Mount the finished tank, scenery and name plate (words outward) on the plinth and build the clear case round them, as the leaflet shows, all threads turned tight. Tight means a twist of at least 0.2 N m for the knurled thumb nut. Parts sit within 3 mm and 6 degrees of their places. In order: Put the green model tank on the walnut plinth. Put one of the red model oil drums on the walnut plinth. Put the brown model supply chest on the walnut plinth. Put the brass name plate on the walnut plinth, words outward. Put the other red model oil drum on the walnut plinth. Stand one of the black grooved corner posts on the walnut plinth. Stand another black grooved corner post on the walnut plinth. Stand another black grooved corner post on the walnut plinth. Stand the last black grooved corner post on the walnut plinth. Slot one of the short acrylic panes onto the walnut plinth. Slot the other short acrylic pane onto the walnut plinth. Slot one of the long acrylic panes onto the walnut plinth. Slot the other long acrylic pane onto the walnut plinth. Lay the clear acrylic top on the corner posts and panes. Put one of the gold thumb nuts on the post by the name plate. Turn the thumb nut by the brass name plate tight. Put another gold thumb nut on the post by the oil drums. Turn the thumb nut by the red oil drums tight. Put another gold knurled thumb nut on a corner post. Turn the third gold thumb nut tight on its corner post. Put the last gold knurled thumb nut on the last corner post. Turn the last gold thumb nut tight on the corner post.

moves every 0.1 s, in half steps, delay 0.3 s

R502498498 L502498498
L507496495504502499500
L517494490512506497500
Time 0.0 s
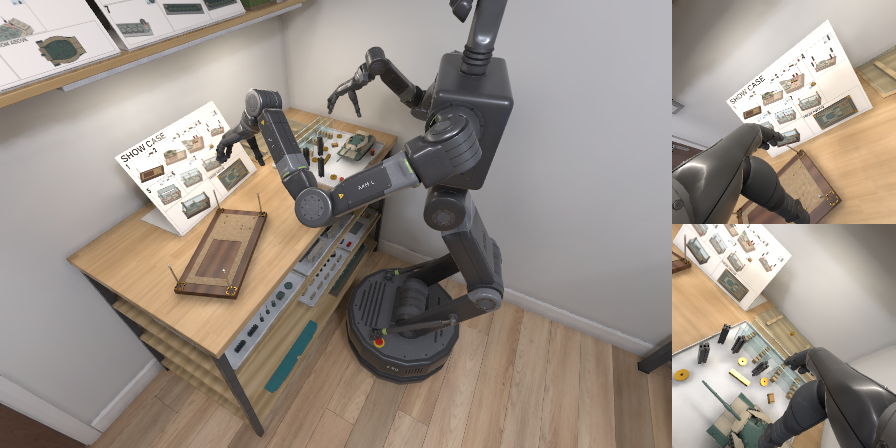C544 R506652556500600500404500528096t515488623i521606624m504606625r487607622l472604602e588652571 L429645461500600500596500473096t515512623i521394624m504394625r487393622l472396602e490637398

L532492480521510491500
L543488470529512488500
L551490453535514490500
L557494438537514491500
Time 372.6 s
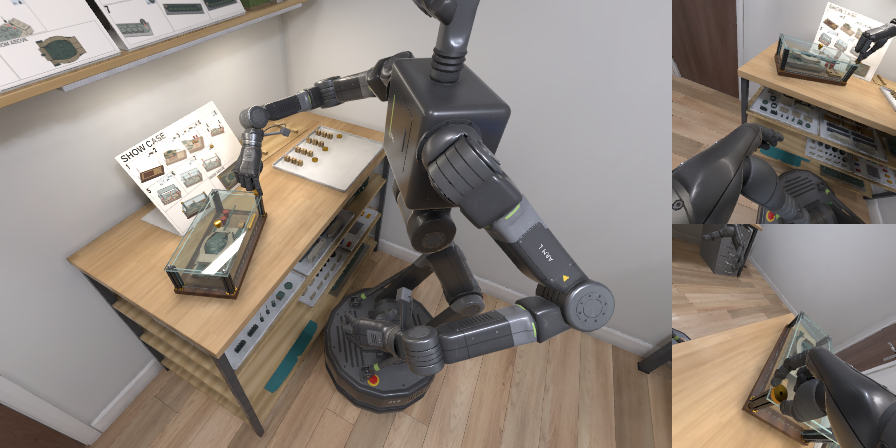C544 R436672457498600497489497401001t502535624i529557625m507545569r490541563l479541556e493624535 L522690357513566574598479502096t515512623i521394624m504394625r487393622l472396602e613639337

Rt513512496i493489495
Rt514514496i494488495
Rt513515495i494487494
Rt511516495i496485495
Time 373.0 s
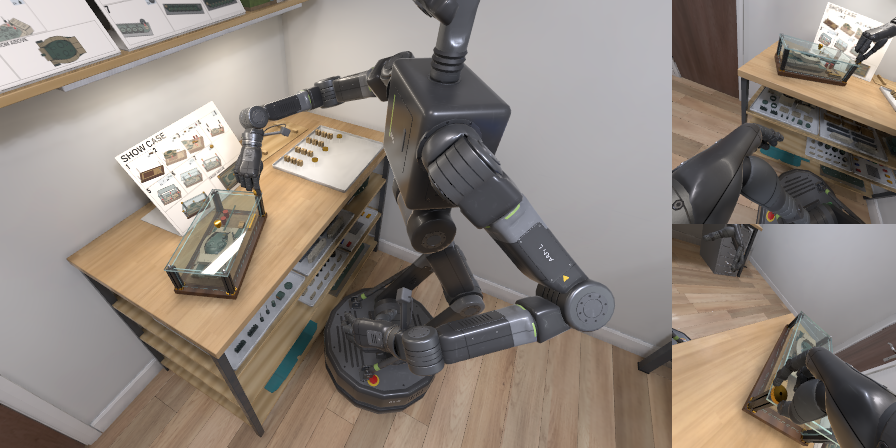C544 R436671457498600497490497401007t505530625i525559626m507545569r490541563l479541556e493624535 L522690357513566574598479502096t515512623i521394624m504394625r487393622l472396602e613639337

Rt509517495
Rt503500500i498501500
Rt502497500i500503500
Rt501496499i499504499
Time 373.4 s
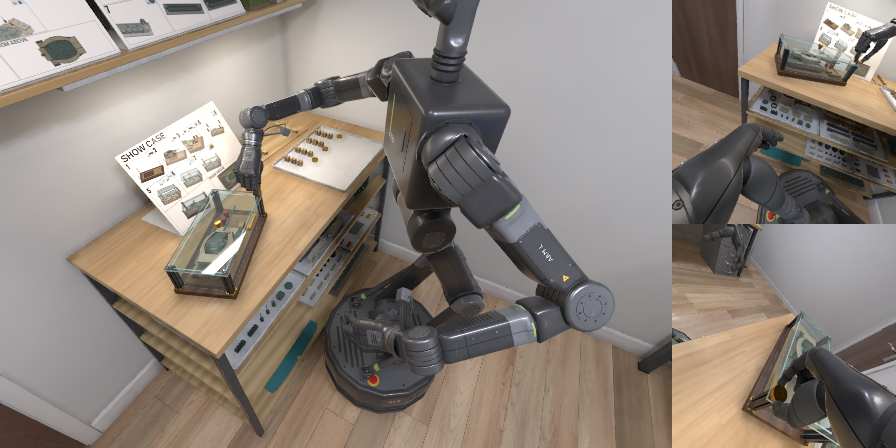C544 R436672457498600497490497401011t514528625i517563626m507545569r490541563l479541556e493624534 L521690357513566574598479502096t515512623i521394624m504394625r487393622l472396602e613639337

Rt497497499i502503499
Rt490500500i509500500
Rt485504500i514496500
Rt485507500i514493500
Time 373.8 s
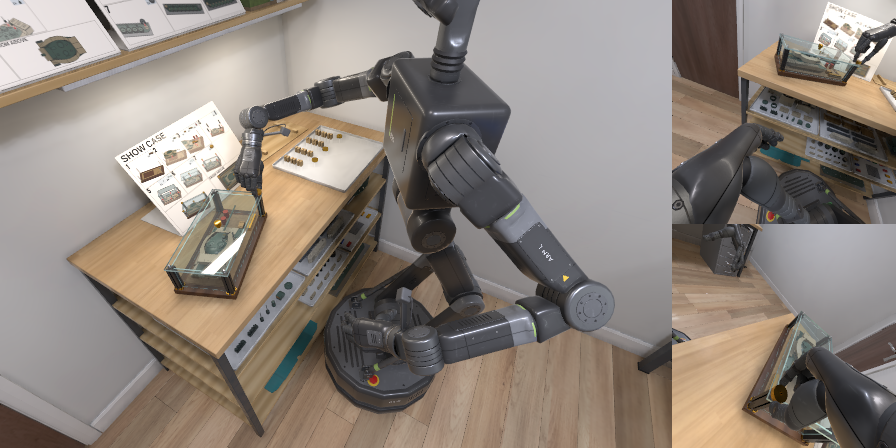C544 R436672457498600497490497401015t517525625i515566626m507545569r490541563l479541556e493624535 L522690357513566574598479502096t515512623i521394624m504394625r487393622l472396602e613639337

Rt492509500i507492500
Rt503511499i499489498
Rt511515498i493486496
Rt512514498i492486495
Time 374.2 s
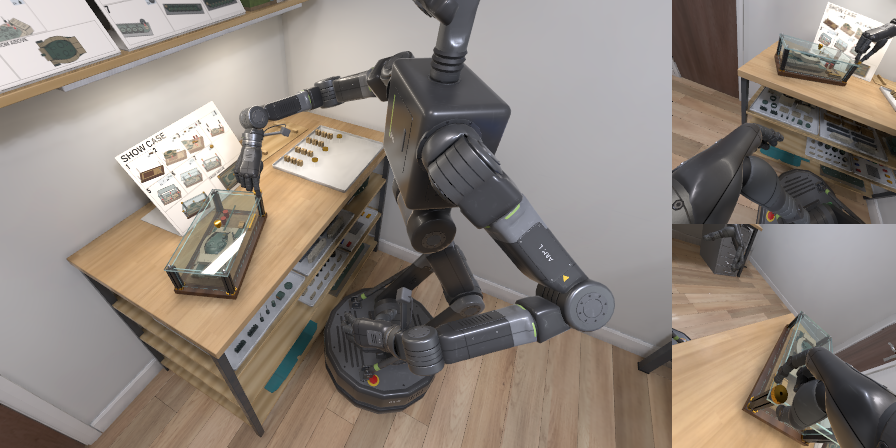C544 R436672457498600497489497401012t502527624i529564625m507545569r490541563l479541556e493624535 L522690357513566574598479502096t515512623i521394624m504394625r487393622l472396602e613639337

Rt513509499i493489496
Rt513509499
Rt514510498i494489495
Rt513511497i493489495
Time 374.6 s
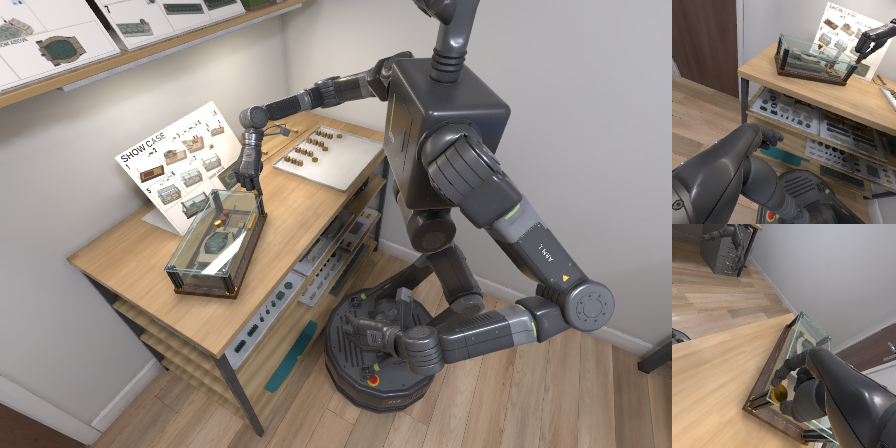C544 R436672457498600497489497401002t502534624i528557625m507545569r490541563l479541556e493624535 L522690357513566574598479502096t515512623i521394624m504394625r487393622l472396602e613639337

Rt514512496
Rt514514495i494487494
Ri495486494
Rt511517495
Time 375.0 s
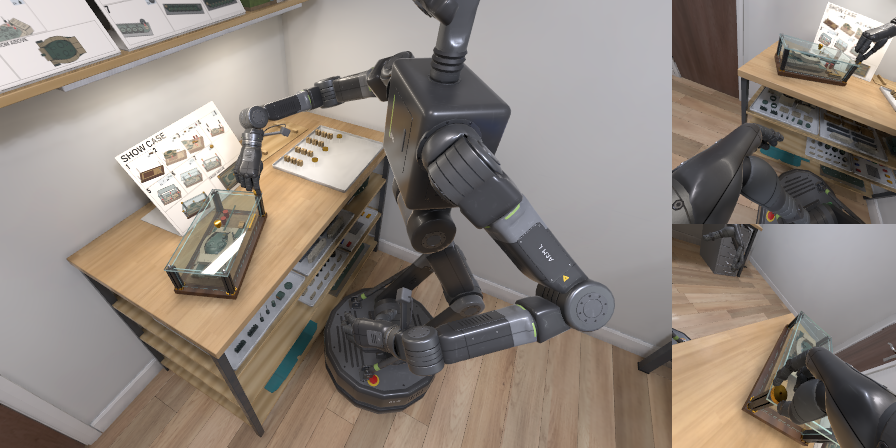C544 R436672457498600497490497401006t505531625i525560626m507545569r490541563l479541556e493624535 L521690357513566574598479502096t515512623i521394624m504394625r487393622l472396602e613639337

Ri499485495
Rt503498499i499502500
Rt501496499i499505500
Rt499496500i500504500
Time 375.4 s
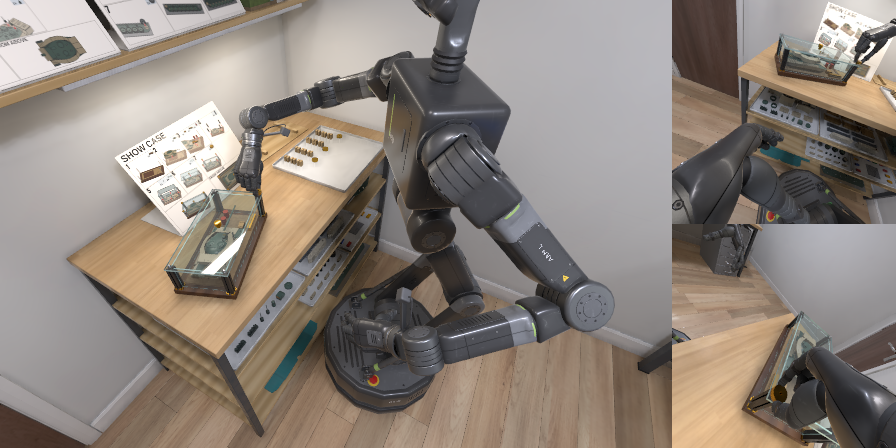C544 R436672457498600497490497401011t514528625i516563625m507545569r490541563l479541556e493624534 L521690357513566574598479502096t515512623i521394624m504394625r487393622l472396602e613639337

Rt493498500i506502500
Rt486502500i512498500
Rt484507500i515494500
Rt489508500i510492500
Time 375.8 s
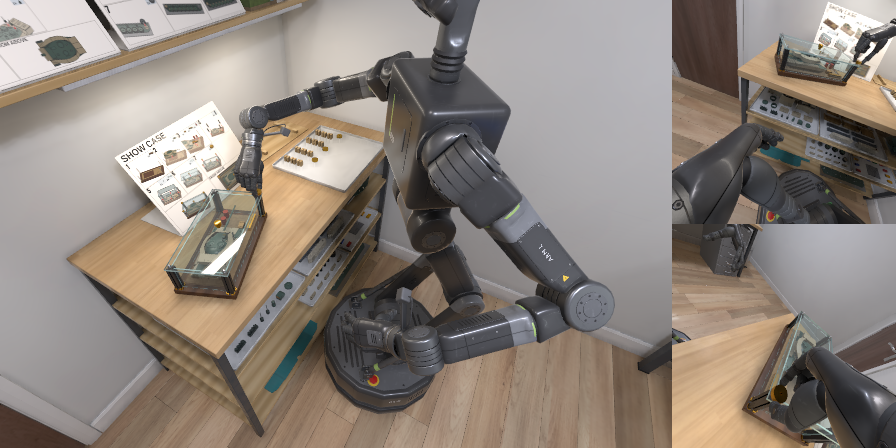C544 R436672457498600497490497401016t517525624i515567625m507545569r490541563l479541556e493624535 L521690357513566574598479502096t515512623i521394624m504394625r487393622l472396602e613639337

Rt499510500i502490499
Rt508513499i495487497
Rt512515498i492485495
Rt513510499i493489496
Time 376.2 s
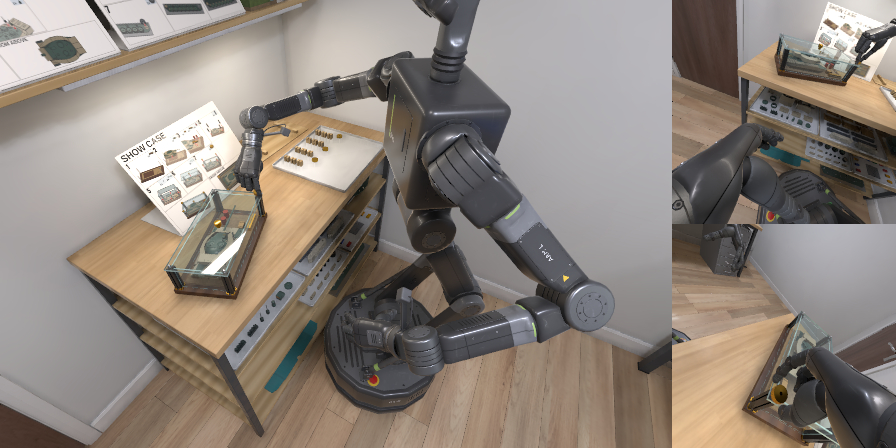C544 R436672457498600497489497401010t500529625i531562626m507545569r490541563l479541556e493624535 L522690357513566574598479502096t515512623i521394624m504394625r487393622l472396602e613639337

hold
Rt513509498
Rt513511497i493489495
Rt514512496i493489494
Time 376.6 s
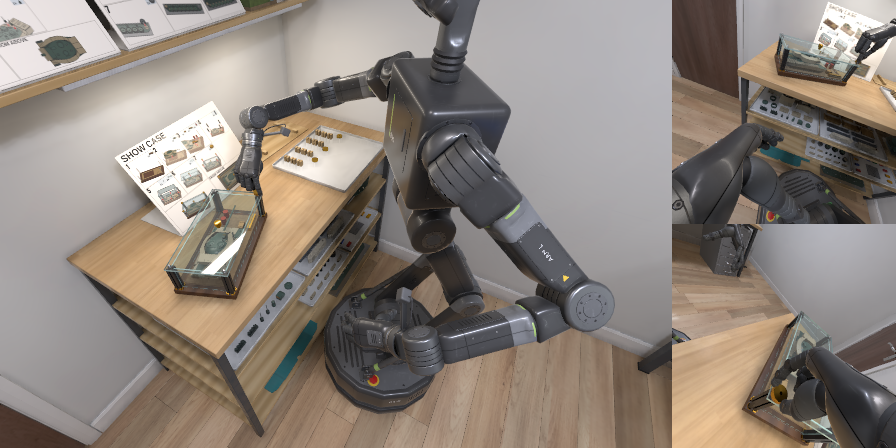C544 R436672457498600497489497401002t502534625i528557625m507545569r490541563l479541556e493624535 L522690357513566574598479502096t515512623i521394624m504394625r487393622l472396602e613639337

Rt514514495i493488494
Rt512515495i495486494
Rt511516495i497485495
hold
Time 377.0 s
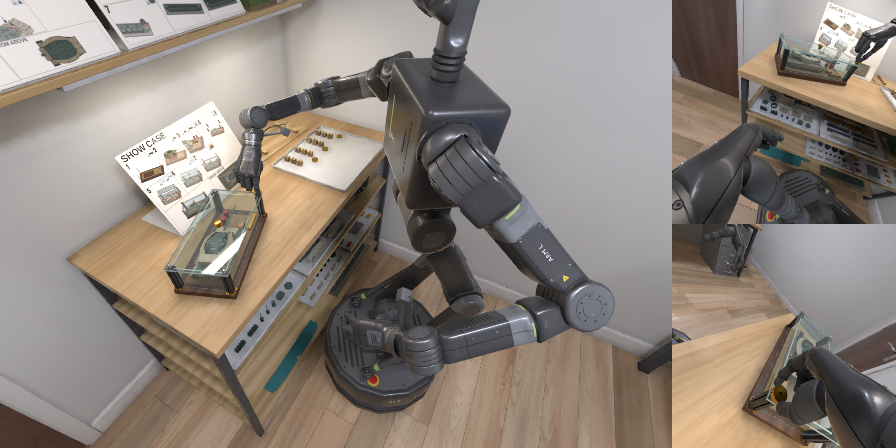C544 R436672457498600497490497401008t507529625i523561626m507545569r490541563l479541556e493624535 L522690357513566574598479502096t515512623i521394624m504394625r487393622l472396602e613639337

Rt503500500i499501500
Rt501496500i499504500
hold
Rt496497499i503503499
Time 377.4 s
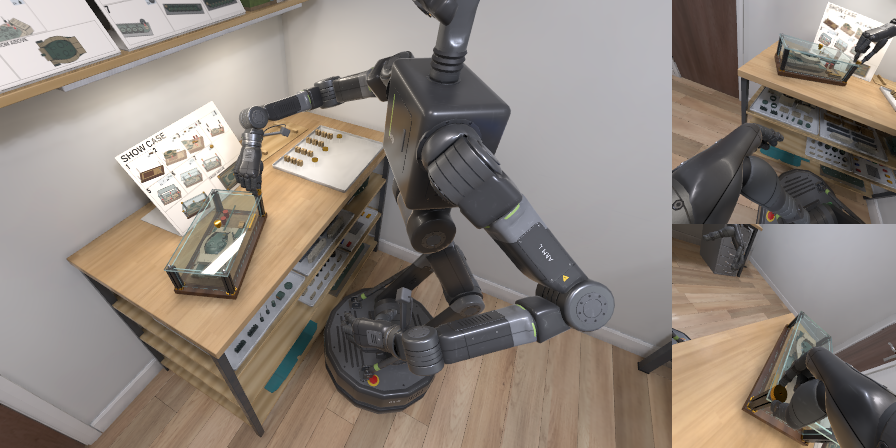C544 R436672457498600497489497401011t516528625i516563626m507545569r490541563l479541556e493624534 L521690357513566574598479502096t515512623i521394624m504394625r487393622l472396602e613639337

Rt489501499i510499499
Rt484505500i514495500
Rt486507500i513493500
Rt494509500i505492500
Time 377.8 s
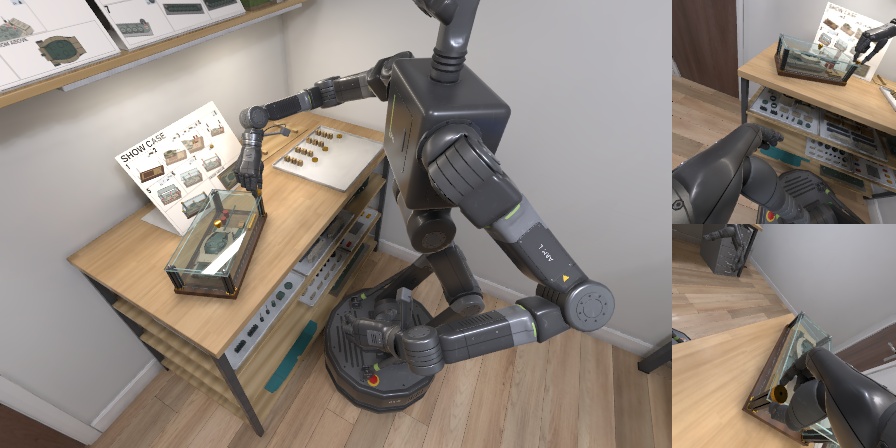C544 R436672457498600497489497401017t516524625i516567626m507545569r490541563l479541556e493624535 L522690357513566574598479502096t515512623i521394624m504394625r487393622l472396602e613639337

Rt504512499i497489498
Rt511515498i492485496
Rt514510499
Ri494490496
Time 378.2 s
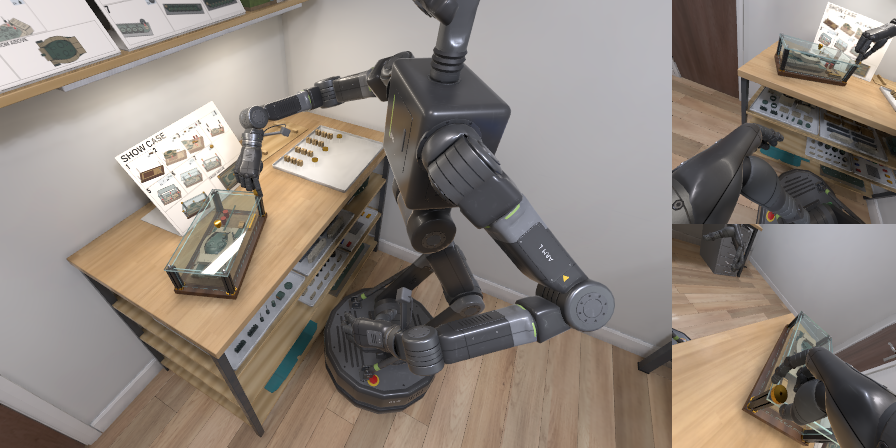C544 R436672457498600497489497401005t500532624i531559625m507545569r490541563l479541556e493624535 L522690357513566574598479502096t515512623i521394624m504394625r487393622l472396602e613639337

Rt513509498
Rt512510497i493489495
Rt513512496
Rt513513496i493488494
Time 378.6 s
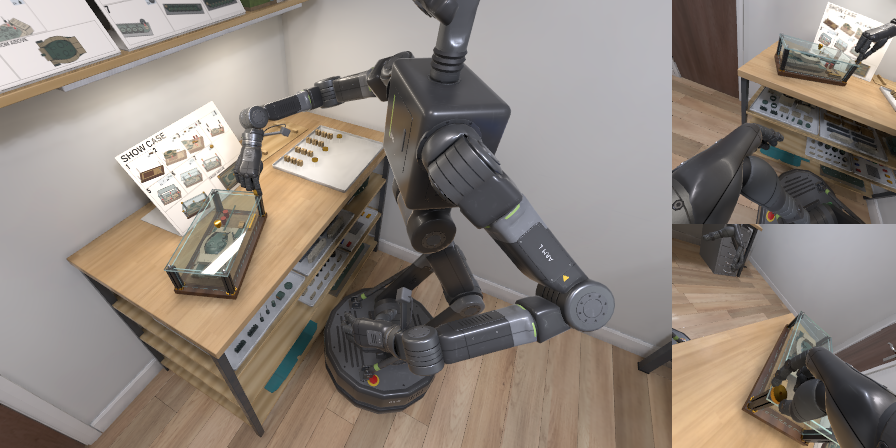C544 R436672457498600497489497401004t504532625i528558626m507545569r490541563l479541556e493624534 L521690357513566574598479502096t515512623i521394624m504394625r487393622l472396602e613639337

Rt513515495
R500500500i495486494
Rt510517495i498485495
Rt504500500i497500500
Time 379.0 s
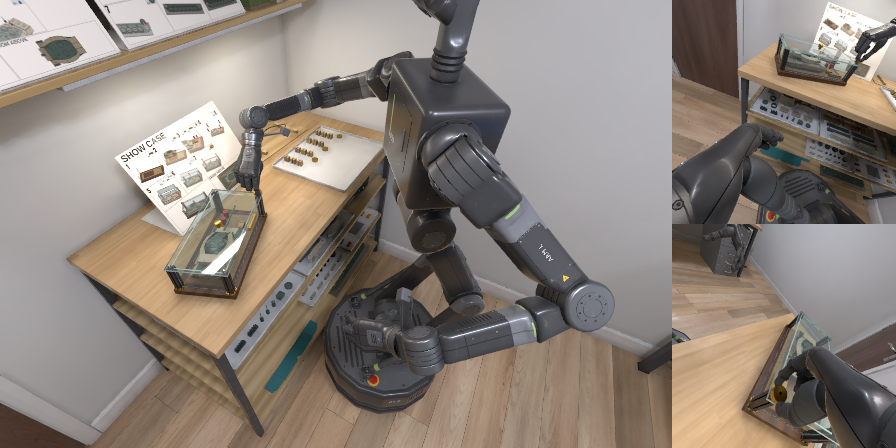C544 R436672457498600497490497401009t508529625i523561626m507545569r490541563l479541556e493624534 L521690357513566574598479502096t515512623i521394624m504394625r487393622l472396602e613639337

Rt503498499i499503500
Rt502496500i499504500
Rt499497500i501503500
Rt491499500i507501500
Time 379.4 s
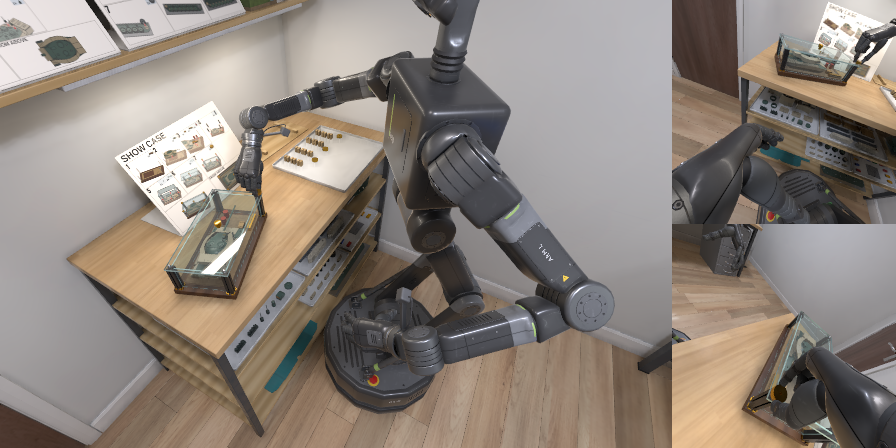C544 R436672457498600497489497401012t515528625i516564626m507545569r490541563l479541556e493624534 L521690357513566574598479502096t515512623i521394624m504394625r487393622l472396602e613639337

Rt485503500i513497500
Rt484507500i514493500
Rt491509499i509492499
R498500500t501511499i500490498
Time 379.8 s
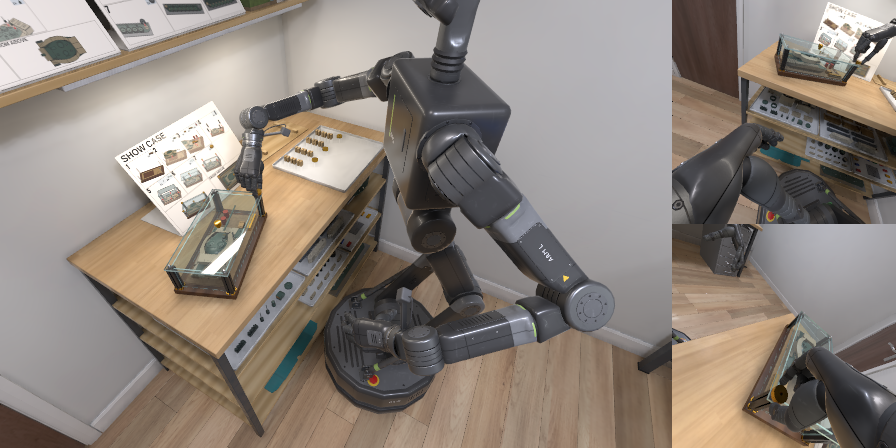C544 R436672457498600497489497401017t514524625i517567626m507545569r490541563l479541556e493624535 L522690357513566574598479502096t515512623i521394624m504394625r487393622l472396602e613639337

Rt509514498i494486496
Rt512514498i492486495
Rt513509499i494489496
Rt513509499i494490496
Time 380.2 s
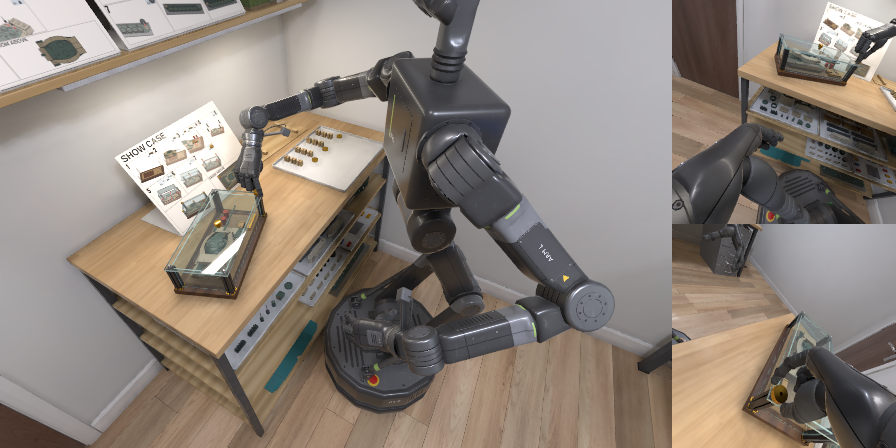C544 R436672457498600497489497401004t500532624i530558625m507545569r490541563l479541556e493624535 L522690357513566574598479502096t515512623i521394624m504394625r487393622l472396602e613639337

Rt514510498i494490496
Rt514511497i493489495
Rt514513496i493489495
Rt513514495i493488494
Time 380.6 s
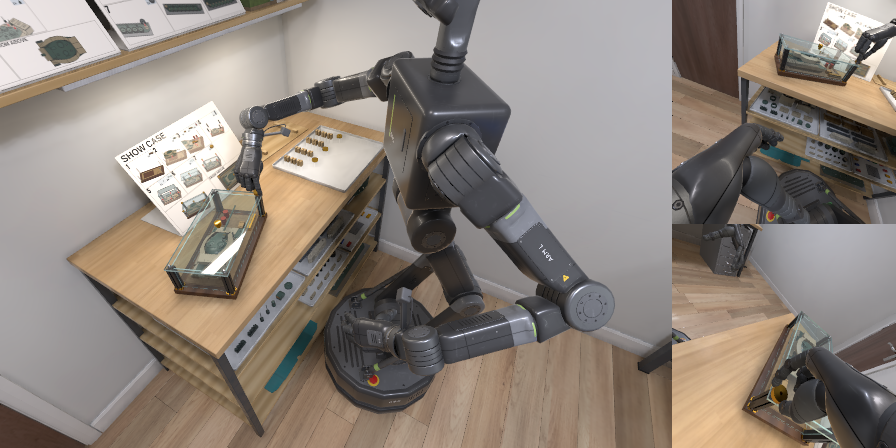C544 R436672457498600497489497401004t503532624i528557625m507545569r490541563l479541556e493624535 L522690357513566574598479502096t515512623i521394624m504394625r487393622l472396602e613639337

Rt512515495i494486495
Rt511516495
Rt509517495i500485495
Rt502499500i499502500
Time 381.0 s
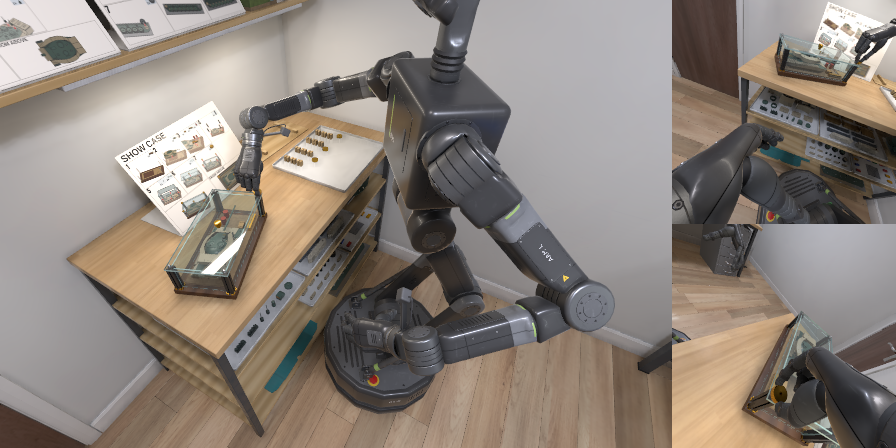C544 R436672457498600497490497401010t509529625i521562626m507545569r490541563l479541556e493624534 L521690357513566574598479502096t515512623i521394624m504394625r487393622l472396602e613639337

Rt501496500i499504500
Rt500496500i499504500
Rt495498500i505502500
Rt488502500i512499500
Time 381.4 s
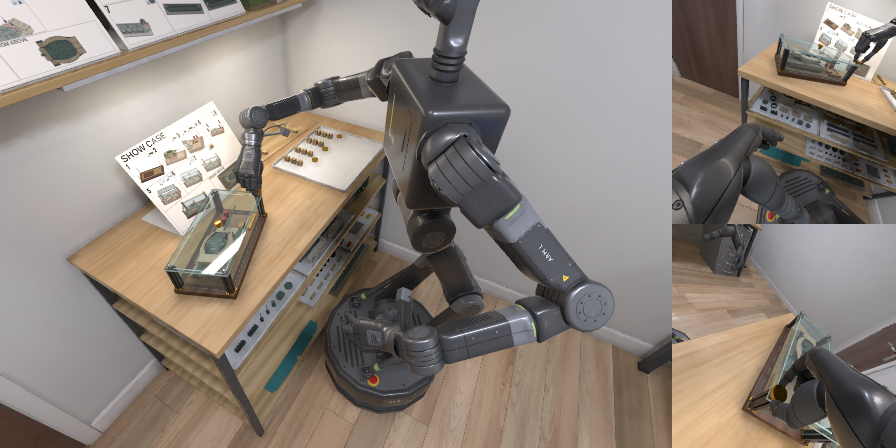C544 R436672457498600497489497401012t516527625i516564626m507545569r490541563l479541556e493624534 L521690357513566574598479502096t515512623i521394624m504394625r487393622l472396602e613639337

Rt484506500i515495500
Rt487508499i511493499
Rt496510500i503491499
Rt506512499i496488497
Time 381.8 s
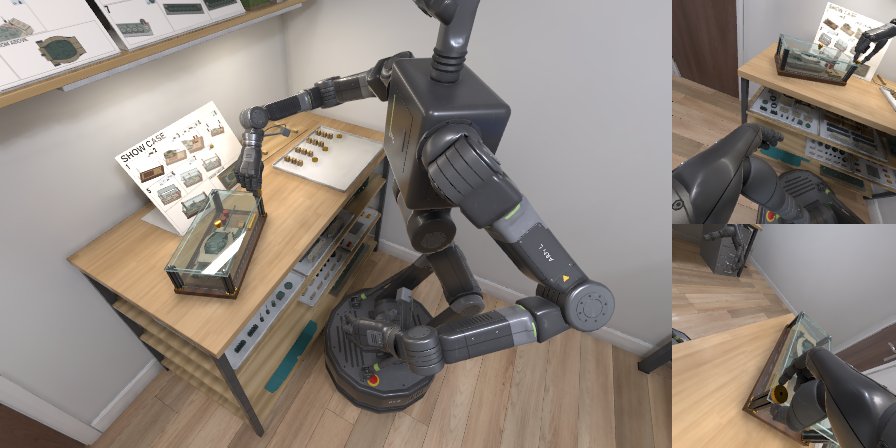C544 R436672457498600497489497401017t511524625i520567626m507545569r490541563l479541556e493624534 L522690357513566574598479502096t515512623i521394624m504394625r487393622l472396602e613639337

Rt511515498i492485495
Rt514509499i494489497
Ri494490496
Rt514509498
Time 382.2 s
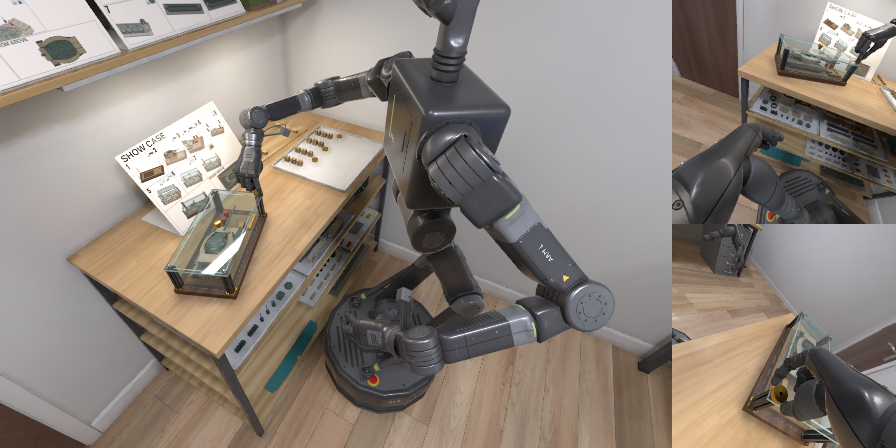C544 R436672457498600497489497401002t501534625i529557625m507545569r490541563l479541556e493624534 L522690357513566574598479502096t515512623i521394624m504394625r487393622l472396602e613639337

Rt513511497i493489495
Rt513512496i493488495
Rt513513495i493488494
Rt513515495i495487494
